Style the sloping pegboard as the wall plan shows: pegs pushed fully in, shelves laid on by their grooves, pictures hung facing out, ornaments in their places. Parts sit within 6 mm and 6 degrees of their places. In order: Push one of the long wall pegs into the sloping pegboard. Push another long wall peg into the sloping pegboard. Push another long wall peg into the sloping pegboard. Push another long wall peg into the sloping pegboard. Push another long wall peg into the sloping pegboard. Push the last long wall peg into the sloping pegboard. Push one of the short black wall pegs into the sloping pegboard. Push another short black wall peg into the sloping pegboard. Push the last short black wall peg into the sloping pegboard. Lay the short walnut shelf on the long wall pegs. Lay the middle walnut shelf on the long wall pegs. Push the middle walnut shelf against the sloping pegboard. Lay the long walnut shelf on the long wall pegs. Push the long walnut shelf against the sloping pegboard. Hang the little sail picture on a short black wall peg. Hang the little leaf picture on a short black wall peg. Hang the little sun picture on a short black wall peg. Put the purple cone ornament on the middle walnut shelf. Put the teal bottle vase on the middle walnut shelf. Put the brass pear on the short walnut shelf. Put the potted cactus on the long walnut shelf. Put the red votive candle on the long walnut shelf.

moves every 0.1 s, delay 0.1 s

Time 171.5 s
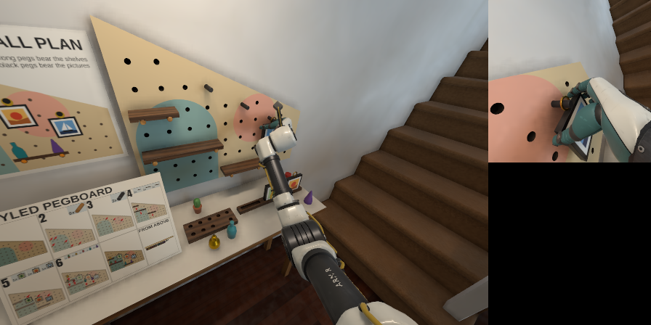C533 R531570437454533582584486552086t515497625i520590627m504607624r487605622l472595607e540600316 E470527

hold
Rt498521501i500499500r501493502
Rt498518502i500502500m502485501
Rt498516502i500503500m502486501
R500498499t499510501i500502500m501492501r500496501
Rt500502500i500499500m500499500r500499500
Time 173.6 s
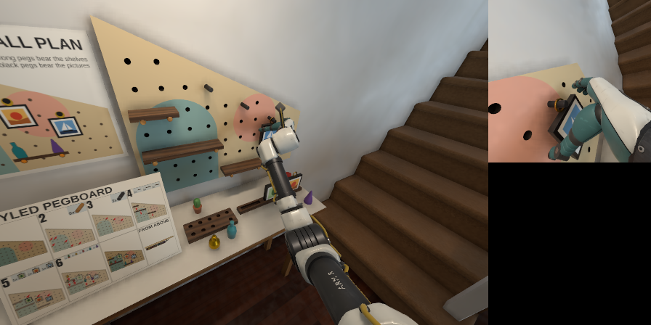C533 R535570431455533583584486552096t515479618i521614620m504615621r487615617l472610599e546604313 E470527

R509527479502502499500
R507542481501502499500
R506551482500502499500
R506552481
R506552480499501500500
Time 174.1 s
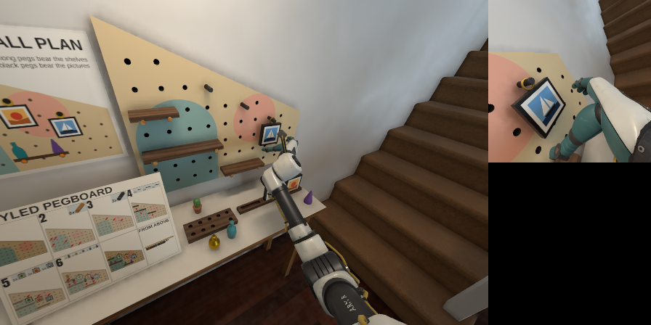C533 R539595420459532585586484548096t515479618i521614620m504615621r487615617l472610599e557617299 E470527

R507552478
R507552477499500500500
R508551477499500499500
R508546478499499499500
R507538480
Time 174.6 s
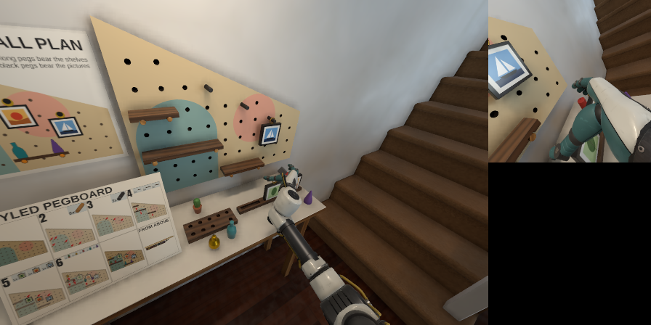C533 R543621410459534585586484548096t515479618i521614620m504615621r487615617l472610599e566624283 E470527

R506527484
R503515489500499500500
R501505494
hold
hold
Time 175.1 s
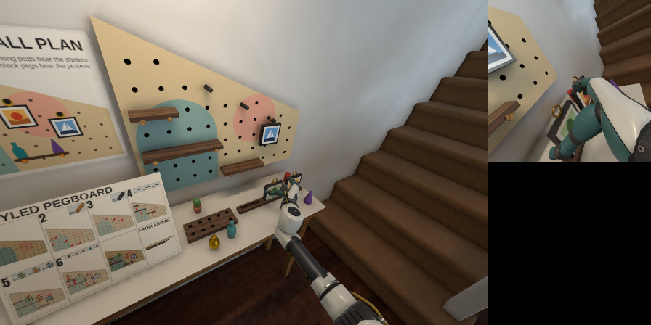C533 R545629405458535584586484549096t515479618i521614620m504615621r487615617l472610598e569625278 E470527

R495502506
R491506512
R489507514500499500500
R491506513
R493505511
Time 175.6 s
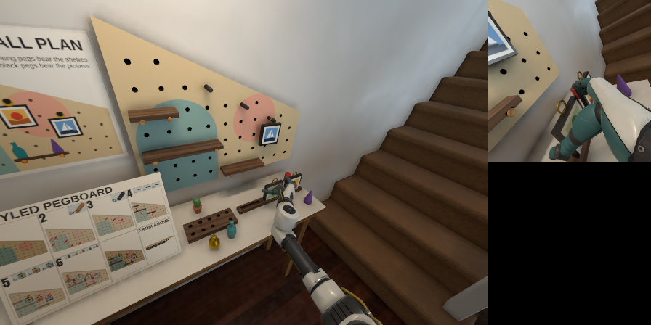C533 R541633411457535584585484550096t515479618i521614620m504615621r487615617l472610598e562626283 E470527

R494504509
R496501505
hold
hold
hold
Rt500510506i500487506m500488505r500488505l500491506
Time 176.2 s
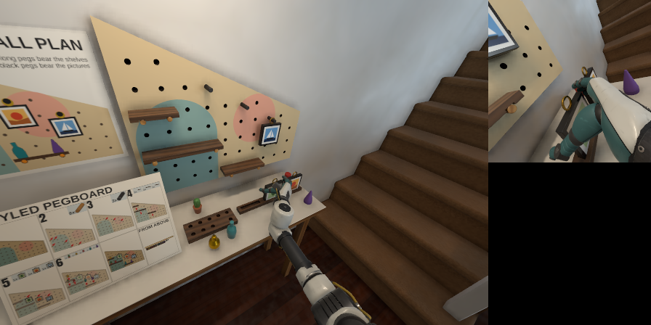C533 R540634414457535584585484550096t515479618i521614620m504615621r487615617l472610598e559626285 E470527

Rt500511506i500486506
Rt500512505i500487504m500489503r500489504
Rt500505502i500498501m500504499r500493501l500496502
Rt500504501i500497501m500497501r500493500l500496502
Rt500518503i499489502m500491501r500497501
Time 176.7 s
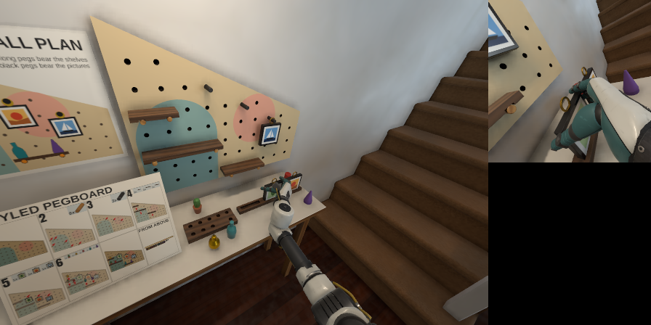C533 R540634414457535584585484550096t515489623i521601626m504607624r487603621l472599605e559626285 E470527

Rt501535504i499480503m500487502r500494501
Rt501539502i499482501m501486501r501492502
R500494498t499535501i500487500m501480501r501490502l500498501
R500489498t497531500i500495499m502477501r502487502
R500484499t496527500i500501499r502487503
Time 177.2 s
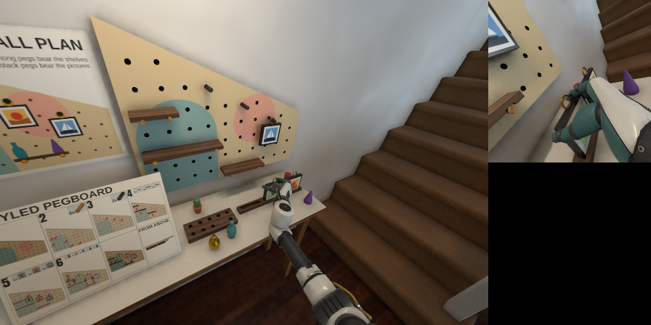C533 R540633414457535584585484550079t518500626i521580628m502609624r486606621l472596606e559626285 E470527

R499483499t496524501i499505499m503480501
R499486499t495519502i499506500m503484502r503490502
Rt494513501i499508500m503486501r503495501
Rt495511501i500506500m502487501r502492502
Rt497518502i499500500m502481502r502490502
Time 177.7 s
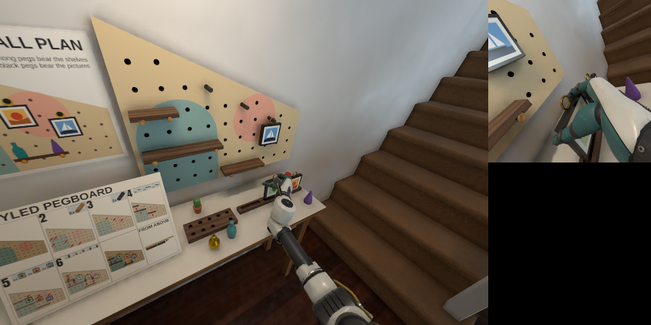C533 R540628414457535584585484550086t513497625i521589627m504608624r487606621l472596607e560625285 E470527

Rt499522502i500494500r501490502
R498491498501501500500t500524502m501482501
R495480497502503500500i500496500
R488467495503504500500t500522502i499501500
R479457493504504500500t499518502i499503500m501485501
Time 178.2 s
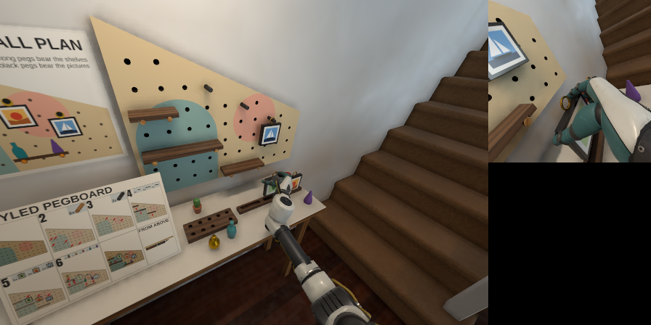C533 R537621413460533586587483547083t515497625i521584627m504607625r487605622l472596607e557626286 E470527

R471449491505504500500t498516502
R466448488504503500500t498515502i500503500m501484501r501492502
R464446486503503500500t498516502i500501500
R464446485502502500500t498518502i500499500
R465446484t498520502i499497500m501484501
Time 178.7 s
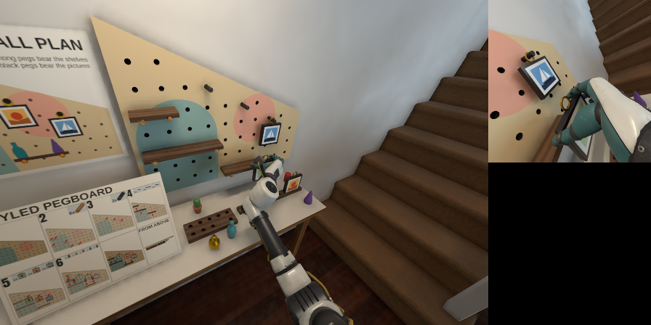C533 R520594407465527590589481540086t515496625i521587627m503607625r487605622l472596607e539626290 E470527

R466448483501501500500
R467446483i499499500m502483501
R467446483500500499500
R467446483499499499500t498518502
R466446483499498500500
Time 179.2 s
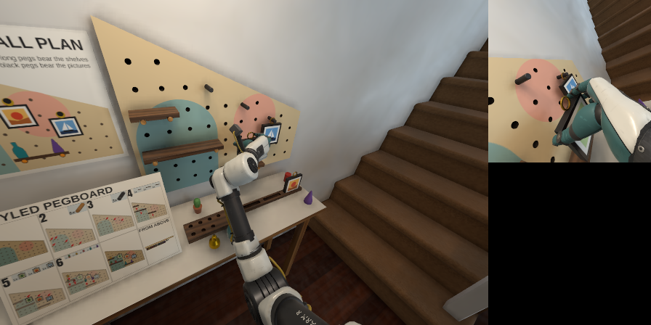C533 R503566399466528590590480540085t515496625i520586627m504607625r487605622l472596607e513618295 E470527

R465447484499497501500
R464449487498497501500t498517502i500501500m501484501r501493501
R462451490498496500500
R462455493498496500500
R468463496498496500500
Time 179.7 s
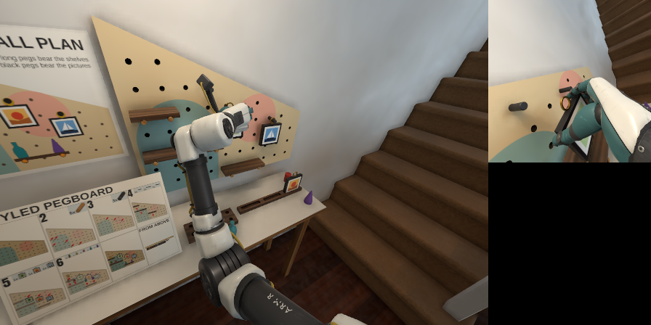C533 R481539393460531586587483546085t515496625i521587627m503607625r487605622l472596607e490598299 E470527

R476474500497497500500
R485484502497498500500
Ri500499500r501492502
R498497499
hold
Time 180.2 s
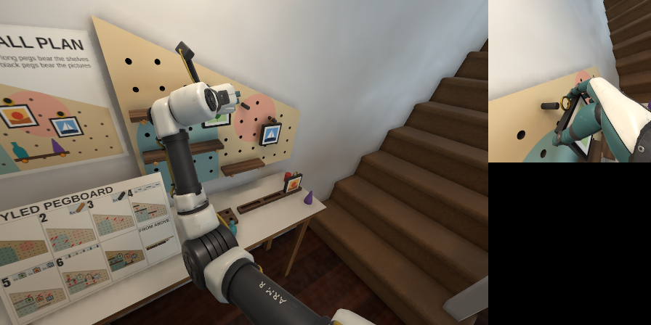C533 R476534394458534584586484549085t515496625i521586627m503607625r487604622l472596607e485590301 E470527

hold
hold
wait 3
R497500504500498501500
R494500509500495503500
R494499511t498516502i499500500m502484501r502493501
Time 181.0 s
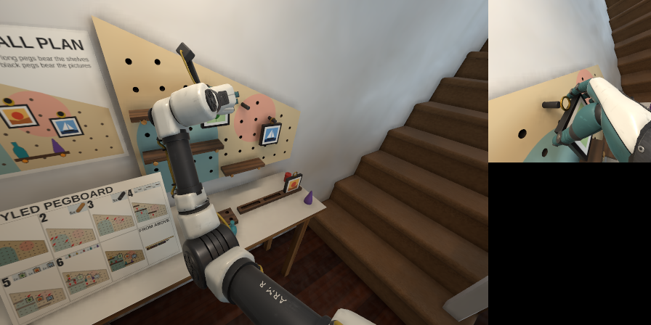C533 R474534397455533583584486552085t515496625i521586627m503607625r487604622l472596607e487590302 E470527

R494498510
R493498510
R493498509
R494499507
R496501505
